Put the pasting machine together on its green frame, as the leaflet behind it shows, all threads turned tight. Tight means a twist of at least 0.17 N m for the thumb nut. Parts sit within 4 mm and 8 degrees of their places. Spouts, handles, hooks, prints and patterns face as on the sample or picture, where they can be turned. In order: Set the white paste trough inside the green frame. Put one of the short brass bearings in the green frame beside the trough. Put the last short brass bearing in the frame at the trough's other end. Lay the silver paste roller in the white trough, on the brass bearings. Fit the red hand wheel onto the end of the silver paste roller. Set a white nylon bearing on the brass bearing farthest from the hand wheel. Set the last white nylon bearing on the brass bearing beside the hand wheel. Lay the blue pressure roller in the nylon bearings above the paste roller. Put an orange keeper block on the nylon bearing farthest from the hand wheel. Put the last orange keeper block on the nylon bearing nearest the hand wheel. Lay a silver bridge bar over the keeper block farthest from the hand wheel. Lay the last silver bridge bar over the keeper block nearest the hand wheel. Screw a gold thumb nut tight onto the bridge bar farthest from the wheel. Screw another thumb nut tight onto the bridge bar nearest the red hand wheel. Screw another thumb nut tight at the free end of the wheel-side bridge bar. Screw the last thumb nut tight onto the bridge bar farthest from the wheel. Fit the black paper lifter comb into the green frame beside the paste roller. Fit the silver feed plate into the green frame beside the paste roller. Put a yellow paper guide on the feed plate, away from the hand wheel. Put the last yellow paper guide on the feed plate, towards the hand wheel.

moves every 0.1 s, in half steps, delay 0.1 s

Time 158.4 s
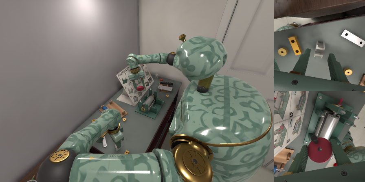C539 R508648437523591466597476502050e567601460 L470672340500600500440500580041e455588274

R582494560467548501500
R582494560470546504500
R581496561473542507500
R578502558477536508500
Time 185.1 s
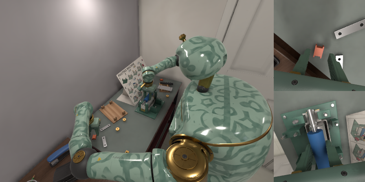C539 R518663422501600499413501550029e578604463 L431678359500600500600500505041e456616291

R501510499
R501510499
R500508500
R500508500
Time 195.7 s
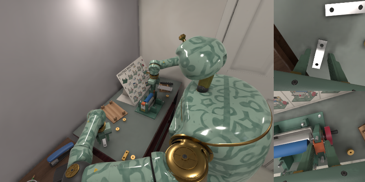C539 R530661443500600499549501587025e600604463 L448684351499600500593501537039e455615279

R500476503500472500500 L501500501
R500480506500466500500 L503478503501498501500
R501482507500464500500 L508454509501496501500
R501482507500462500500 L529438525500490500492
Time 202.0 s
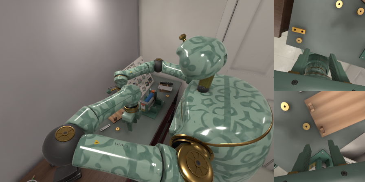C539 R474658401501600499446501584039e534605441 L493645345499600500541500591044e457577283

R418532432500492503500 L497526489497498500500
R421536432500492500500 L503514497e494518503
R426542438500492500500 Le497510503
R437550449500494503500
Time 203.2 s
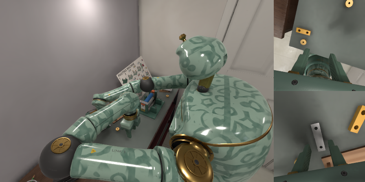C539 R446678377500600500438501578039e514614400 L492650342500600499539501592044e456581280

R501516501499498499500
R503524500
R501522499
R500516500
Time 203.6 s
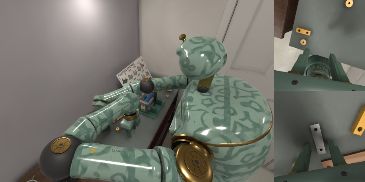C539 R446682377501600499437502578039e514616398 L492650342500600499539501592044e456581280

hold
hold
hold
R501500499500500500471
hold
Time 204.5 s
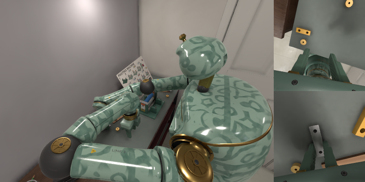C539 R446684377501600499437501578018e514617397 L492650342500600499539501592044e456581280

R501448501500502500500
R507434504500504500500
R520432512499508501500
R542436529500516500500e521478585
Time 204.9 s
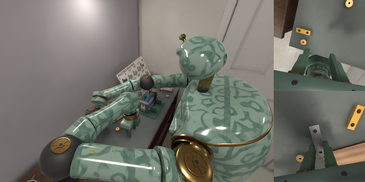C539 R447672378500600499439501579018e514612402 L492650342500600499539501592044e456581280

R561446546499522499500
R575458558499526499500
R585466562500530497500
R586472564500534497500
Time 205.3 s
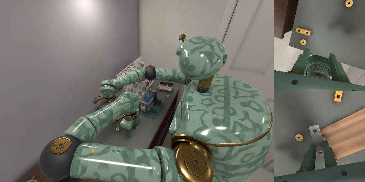C539 R461662388500600499453501588018e521608423 L492650342500600499539501592044e456582280

R586478564500536497500
R586478564500536497500
R586478564500536500500
R586478564500538500500
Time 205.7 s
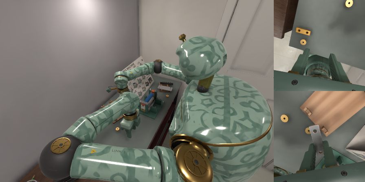C539 R479657402500600499477501597018e536606442 L492650342500600499539501592044e456582280

R586480564500538497500
R585480562500538497500e583502548
R585478562500538497500
R586478564500538497500
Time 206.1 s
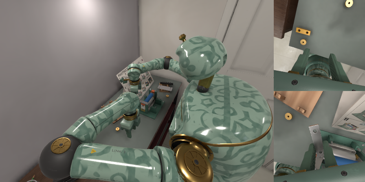C539 R497652415499600499505501600018e554606455 L492650342500600499539501592044e456582280

R586478564501536499500
R586478564501534499500
R586480564500532497500
R586486564499530499500
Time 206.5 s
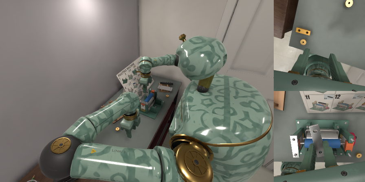C539 R516648429500600500531501595018e576604462 L492650342500600499539501592044e456582280

R579496559500526500500
R564512549501520499500
R545524535501516499500
R525530517
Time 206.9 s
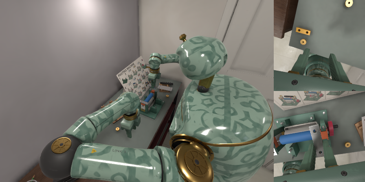C539 R531648440500600499547501588018e597603463 L492650342500600499539501592044e456582280

R510526507500504500500
R503514503
hold
hold
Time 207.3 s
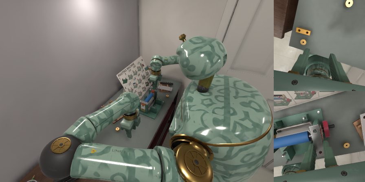C539 R533653442500600499550501587018e602604463 L492650342500600499539501592044e456582280

R501502499
R501508499
R501516499
R500518497
R499518499
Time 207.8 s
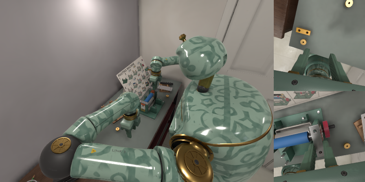C539 R533655442500600499550501587018e602605463 L492650342500600499539501592044e456581280

R500518500
R500514500
R501508499
hold
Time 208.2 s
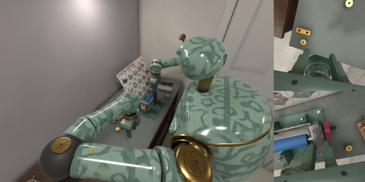C539 R533659442500600499550501587018e602606463 L492650342500600499539501592044e456581280

hold
hold
R500502500500500500510 L500488497
R500498500500500500508 L500478494
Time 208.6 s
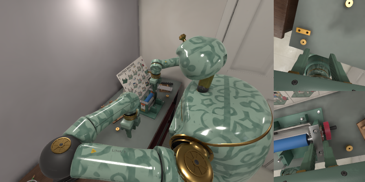C539 R533659442500600499550501587018e602606463 L492650342500600499539501592044e456582280

R500486500500498500500 L500490486
R500474500500494500500 L500514475
R500472500500482500500 L501544460
R500476503500472500500 L501566452
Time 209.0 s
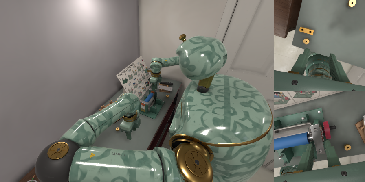C539 R533656442500600499546501589026e602605463 L492650338500600499540501592044e456581277

R497480506500466500500 L501580452
R496482507500464500500 L502582456
R497484508500462500500 L502576465
R498484510500462500518 L502566473
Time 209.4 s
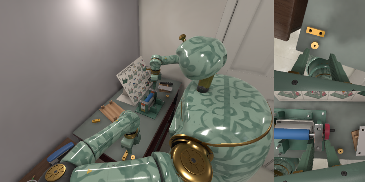C539 R532652443500600499522501598026e602604463 L492668328500600499540501592044e455593269

R497486511500462500500 L502550484
R496486510500462500500 L500534494
R494486511500462500500 L499516499
R496488513500462500500
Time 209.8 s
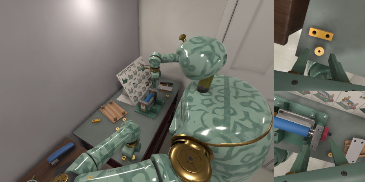C539 R531649445500600499493501600044e601602463 L492677325500600499540501592044e455602266

R496492513501466501500
R496498513501470501500
R497506508500478500500
R499512501500488500500 L501500499
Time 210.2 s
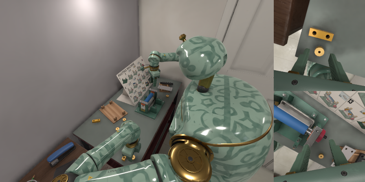C539 R530648448500600499469501595044e600601463 L492677325500600499540500592044e455602266

R500510500500494500500
hold
hold
hold
L500504500500496500500
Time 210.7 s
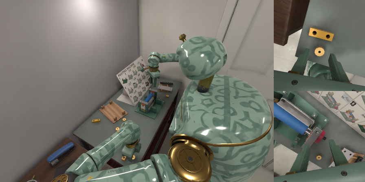C539 R530649448500600499465501594044e600602463 L492678325500600499540500592044e455602266

L500512500500492500500
L500518500500490500500
L501522499500492500500
L501522499
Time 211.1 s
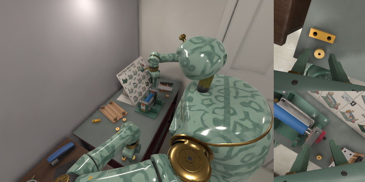C539 R530649448500600499465501594044e600602463 L492681325500600499534500594044e455604266

L501518499501498501500
L500510500
hold
hold
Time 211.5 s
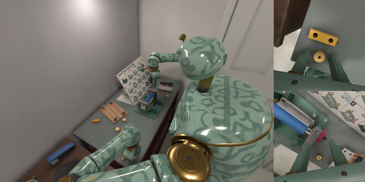C539 R530649448500600499465501594044e600602463 L492684325500600500533500594044e455607266

L501498499500500500471
hold
L500500500
hold
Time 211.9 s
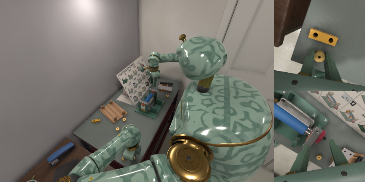C539 R530649448500600499465501594044e600602463 L492684325500600500533500594022e455607266

L500496500
L501478504500500500492
L505456511500496500500
L511442534500492500500
L519436560500490500500
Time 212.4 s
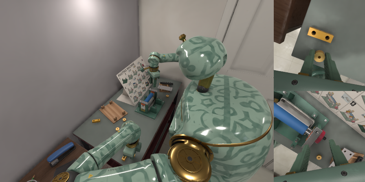C539 R530649448500600499465501594044e600602463 L492678327500600500531500595022e455603268

L524440582500486500500e498456596
L529450594500484500500
L531458598501482499500
L529460600501482499500
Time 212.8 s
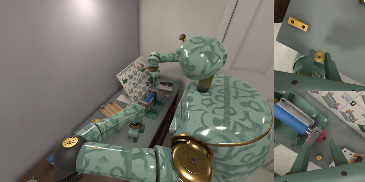C539 R530649448500600499465501594044e600602463 L498666345499600499521501598022e454593287

L529462600501482499500
L531462601501480499500e535476591
L531462601503480500500e541476586
L529462600501480501500e547478583
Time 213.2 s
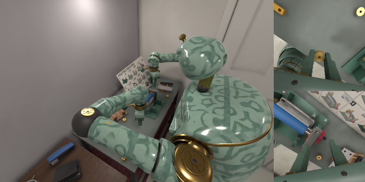C539 R530649448500600499465501594044e600602463 L504658367500600499506501600022e461586308

L529462600501480501500
L529464600503482500500
L528468601503484500500
L526476597501486499500
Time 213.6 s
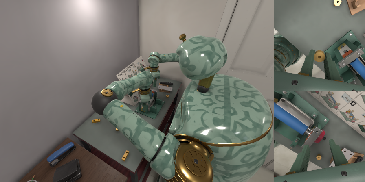C539 R530649449500600499465501594044e600602463 L511650388500600499492501600022e472581326

L523494581503488500500
L516512563501492501500
L506524535501494501500
L501528516
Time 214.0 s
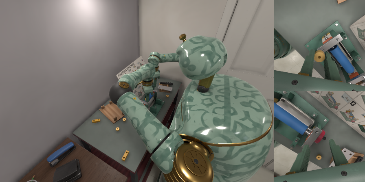C539 R530649449500600499465501594044e600602463 L516650405500600498484502599022e485582339

L497520503
hold
L499500499
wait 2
L501502499
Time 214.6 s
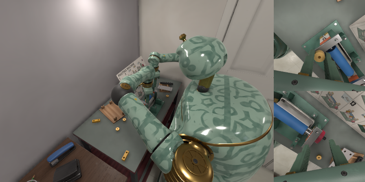C539 R530649448500600499465501594044e600602463 L516653406500600499483501599022e486585341

L501508499
L501510499
L500510500
L500510500
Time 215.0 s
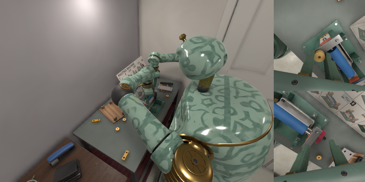C539 R530649448500600499465501594044e600602463 L516655406500600499483501599022e486586341

L500510500
L501506499
hold
hold
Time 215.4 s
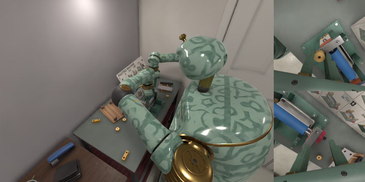C539 R530649448500600499465501594044e600602463 L516657406500600499483501599022e486587341

L500502500500550500500
L500500500500600500500
L500500500500618500500
L503500500500618500500
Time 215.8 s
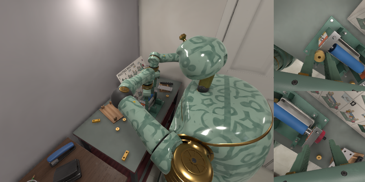C539 R530649448500600499465501594044e600602463 L516657406500600499519501598022e485591341

L503500500500618500500e493548496
L503500500501620499500
L501500499501620499500
L501500499500620500500
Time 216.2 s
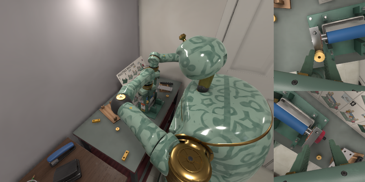C539 R530649449500600499465501594044e600602463 L516657406500600500588500547022e483600341

L501500499500618500500
L501500499501618499500
L501500499500620500500e507544499
L501500499500620500500
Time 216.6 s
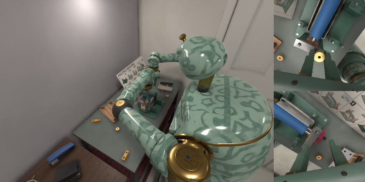C539 R530649449500600499465501594044e600602463 L516657406500600500592500461022e484607341

L501500499501620499500
L501500499500620500500
L501500499500618500500
L500500500500618500500e508520500
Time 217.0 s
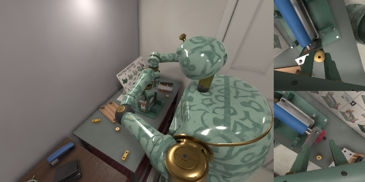C539 R530649449500600499465501594044e600602463 L516656406500600501527501404022e486615341

L500500500500620500500e503506500
L500500500500612500500e500502500
L500500500500570500500
L500500500500516500510
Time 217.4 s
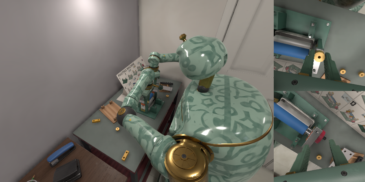C539 R530649448500600499465501594044e600602463 L516656406500600500444500417022e487618341

L500500500500454500500
L500498500500406500500
L501496499500384500500
L501498499500380500500
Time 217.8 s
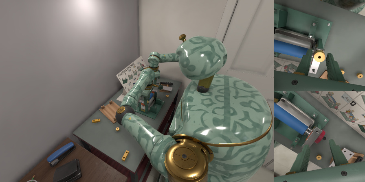C539 R530649449500600499465501594044e600602463 L516657406500600500466501406032e486615341

L500498500500380500500
L500498500500382500500e494466500
L501498499500382500500
L501498499500380500500
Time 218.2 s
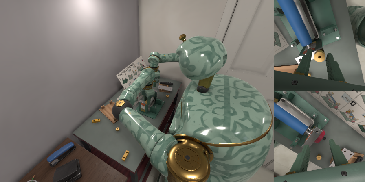C539 R530649449500600499465501594044e600602463 L516656406500600500552501414032e484606341

L500498500499380499500
L500500500500382497500
L500500500501382499500
L500498497500382500500
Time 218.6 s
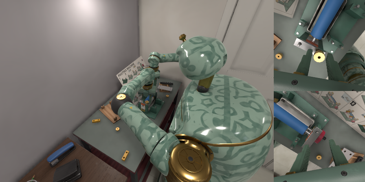C539 R530649449500600499465501594044e600602463 L516657406500600500599500487032e483598341

L501498499500382500500
L501498499500380500500
L501498499500380500500
L500498497500382500500
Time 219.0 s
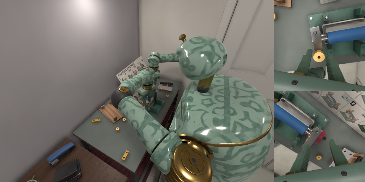C539 R530649448500600499465501594044e600602463 L516657406500600500572500569032e485589341

L500498500500382500500
L500498500500390500500
L501498499501430499500
L501498499501482499483
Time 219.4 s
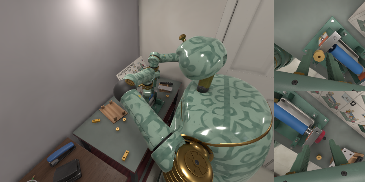C539 R530649448500600499465501594044e600602463 L516657406499600499494501600032e489580342

L499500499500546500500
L500500500500596500500
L500500500500616500500
L500500500500620500500
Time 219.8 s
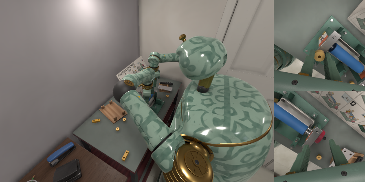C539 R530649448500600499465501594044e600602463 L516657406500600500518500598022e487583341

L500500500500620500493
L500500500500622500500
L501500501500620500500
L501500501500620500500
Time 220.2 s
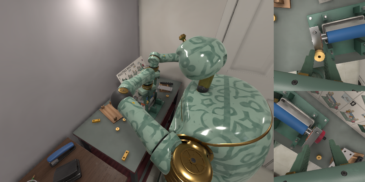C539 R530649448500600499465501594044e600602463 L516657406500600500588500547022e484592341

L501500501500620500500
L501500501501618499500
L501500501501618499500
L501500501501620499500
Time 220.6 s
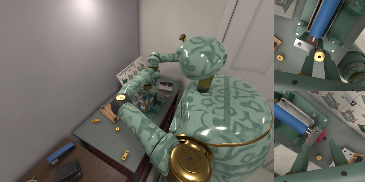C539 R530649448500600499465501594044e600602463 L516657406500600500592500461022e483600341

L503500500501620499500e506546500
L503500500501620499500
L503500500501620499500
L503500500500620500500
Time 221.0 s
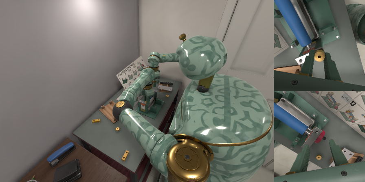C539 R530649449500600499465501594044e600602463 L516656406500600500527500404022e484609341

L503500500501618499500
L503500500501610499500e513540502
L501500499501570499500
L501500499501526499500
